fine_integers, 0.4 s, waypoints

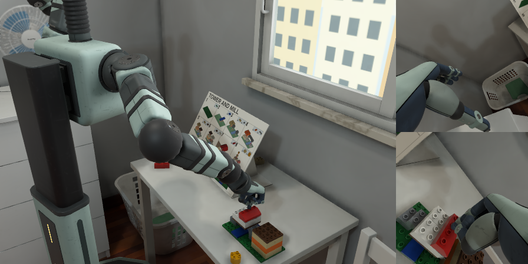R 259 -478 104, 4 0 -100, 96 -27 4, 0, tips 18 37 68, 15 36 103, 5 37 62, -8 34 56. L 273 392 466, 0 0 -100, -100 0 0, 81, tips 13 10 103, 18 -89 104, 3 -90 105, -11 -90 102. Base. Camera -512 -960 792, 67 60 -43, 67 -75 -1
25887,-47780,10384,24839,18879,490,0,1800,3668,6750,1522,3572,10299,519,3687,6225,-824,3392,5551,27297,39175,46569,22196,-22203,71,8060,1261,1029,10332,1774,-8902,10426,335,-8951,10525,-1055,-9012,10209,0,0,0

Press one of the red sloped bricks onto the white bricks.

25376,-47784,11315,25015,18944,149,0,1854,3756,6784,1132,5466,10756,518,3687,6215,-822,3393,5541,27677,38570,46696,22206,-22215,-27,8060,1261,1029,10332,1774,-8902,10426,335,-8951,10525,-1055,-9012,10209,5,-12,-1
